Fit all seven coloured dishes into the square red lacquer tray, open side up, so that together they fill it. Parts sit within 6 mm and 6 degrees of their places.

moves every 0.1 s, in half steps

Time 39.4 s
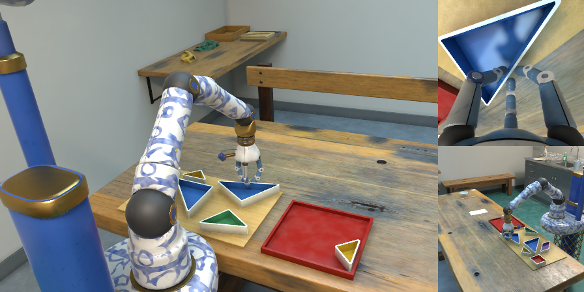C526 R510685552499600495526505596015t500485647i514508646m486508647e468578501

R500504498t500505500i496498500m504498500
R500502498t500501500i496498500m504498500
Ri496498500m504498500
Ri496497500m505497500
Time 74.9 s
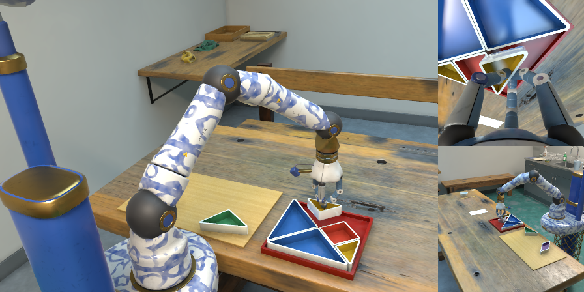C526 R563674496499600500550501587000t500492645i505505644m495505644e495571480

hold
hold
hold
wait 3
R501508502500498500500
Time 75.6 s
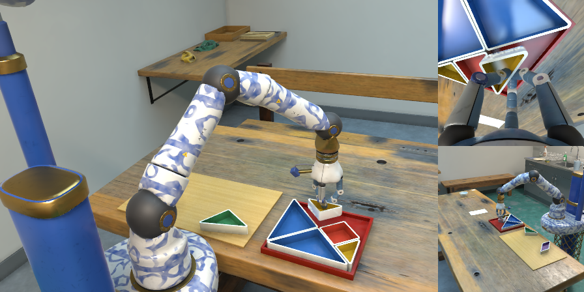C526 R563674496499600500551501586000t500492645i505505644m495505644e495571480

R503520505
R503528505
R501530502
R500532500
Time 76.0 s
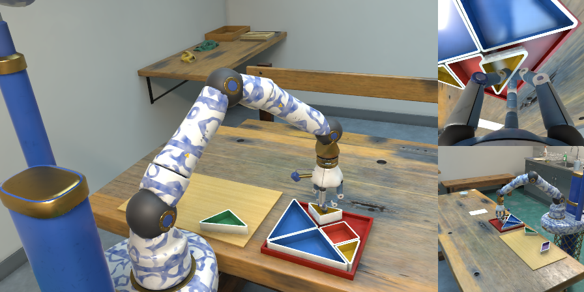C526 R564680497499600500550501587000t500492645i505505644m495505644e497574481

R500532500
R499528498
R497522495
R497514495
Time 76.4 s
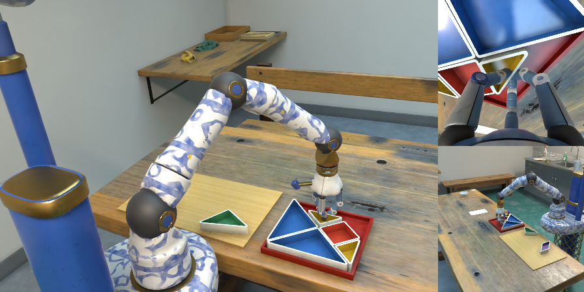C526 R564686496499600500550501587000t500492645i505505644m495505644e499576482

R497508495
R499504498
hold
hold
hold
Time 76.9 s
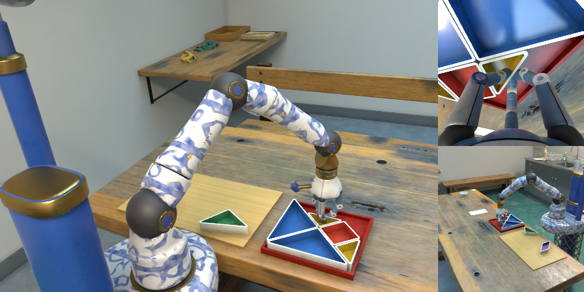C526 R563687496499600500550501587000t500492645i505505644m495505644e499576482

R500500500t500515491i482488486m518488486
R500502500t500501500i499500500m501500500
Rt500499500i501500500m499500500
Rt500499500i501501500m499501500
Rt500499499i501500499m499500499
Rt500498499i502500499m498500499
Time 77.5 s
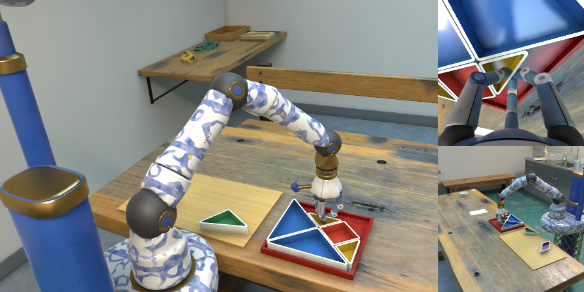C526 R563687496499600500550501587004t500489646i507507645m493507645e499577482

Rt500494500i505501501m495501501
R500496500t500493501i508502502m493502502
R498482500t500495501m493502502
R493466503m496501501
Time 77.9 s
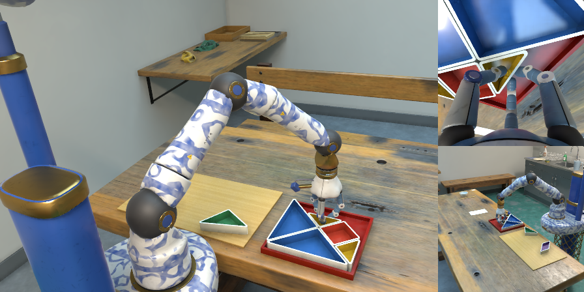C526 R563687496499600500550501587015t500483646i513508646m488509646e499576482

R477456509500504500500
R453456516500510500500m499500500e452464505
R421468529500516500500
R394480541500520500500t500499500i502500500m498501500
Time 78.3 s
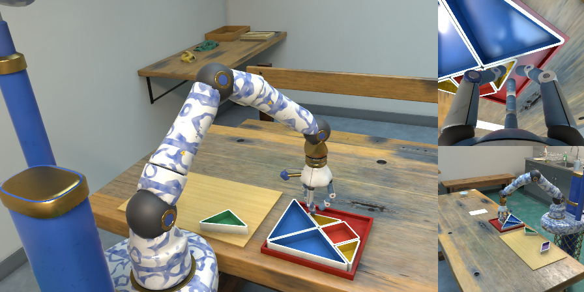C526 R554678499500600500555500583020t500482646i515509646m485509646e489568482

R378488547500522500500
R371490550500524502500
R369494549500524502500
R369494549500524502500e413478504
